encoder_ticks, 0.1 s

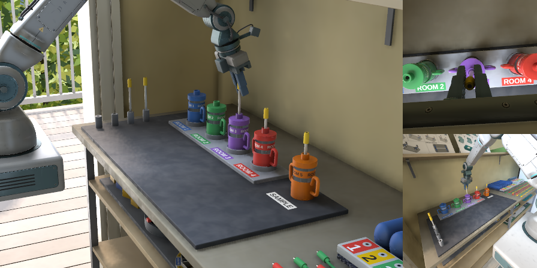R joints 1 37 -1 86 1 37 -3, 708 -14 203, 34 0 -94, 2 -100 1, 12. Torso joints 539. Base. Camera -119 -1502 656, 40 86 -33, 91 -42 0
2056,2465,2039,3030,2061,2469,2012,12,539,0,0,2048

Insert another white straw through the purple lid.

2057,2490,2040,3047,2061,2426,2012,9,539,0,0,2048
